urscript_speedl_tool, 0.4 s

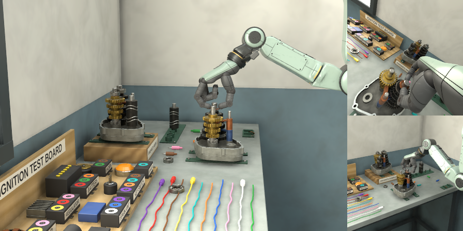R 128 307 1544, -2 99 -14, -100 -3 -1, 12, tips 22 34 130, 24 76 131, 8 53 78, -14 50 69. Base. Camera 457, 0 21 98, 100 0 0

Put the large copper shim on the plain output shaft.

speedl(in_tool([-0.002, 0.001, 0.010, 0.00, 0.00, 0.00]), a=5)
rq_move(255)
set_thumb([0.000, 0.000, 0.000])
set_index([0.000, 0.003, 0.002])
set_middle([0.000, 0.000, 0.000])
set_ring([0.000, 0.000, 0.000])
set_base([0.000, 0.000, 0.000])
